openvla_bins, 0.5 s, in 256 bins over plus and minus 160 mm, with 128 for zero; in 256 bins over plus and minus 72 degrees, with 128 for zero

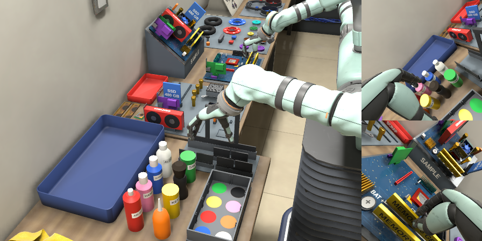R 309 -282 1740, 3 82 58, -93 -19 31, 0, tips 12 33 104, 18 45 105, 2 46 105. L 79 42 977, 9 82 57, 94 12 -33, 81, tips 13 10 103, 18 -89 104, 3 -90 105. Base. Camera 841, -4 -81 -58

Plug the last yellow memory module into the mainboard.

128 133 129 128 128 128 0 128 130 125 128 125 126 128 127 128 128 128 128 128 128 128 255 128 128 128 128 128 128 128 128 128 128 128 128
